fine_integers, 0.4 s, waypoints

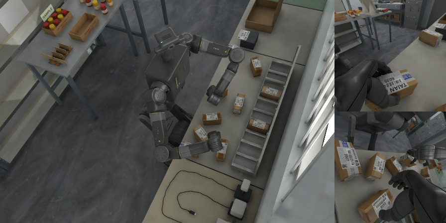R 392 -264 173, 20 6 -98, -61 79 -8, 69, tips 15 4 124, 21 88 126, 4 88 126, -13 89 122, -27 90 109. L 263 149 84, 29 46 -84, 85 -53 0, 52, tips 15 -12 124, 21 -80 126, 4 -79 126, -13 -78 122, -27 -86 109. Base. Camera 656 -985 1888, -32 41 -86, 89 43 -12
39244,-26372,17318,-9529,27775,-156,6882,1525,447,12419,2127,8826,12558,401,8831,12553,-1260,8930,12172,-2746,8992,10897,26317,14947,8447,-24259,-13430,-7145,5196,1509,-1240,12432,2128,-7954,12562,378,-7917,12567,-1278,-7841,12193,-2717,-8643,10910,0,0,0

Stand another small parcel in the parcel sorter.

37706,-25361,16738,-14089,26724,631,6901,1457,480,12497,2121,8784,12556,408,8794,12556,-1256,8977,12170,-2761,9120,10889,31914,20438,13124,-25805,-11264,-7533,3748,1540,-2518,12258,2123,-7251,12510,390,-7523,12517,-1262,-7718,12159,-2710,-8710,10907,-1,-9,-1
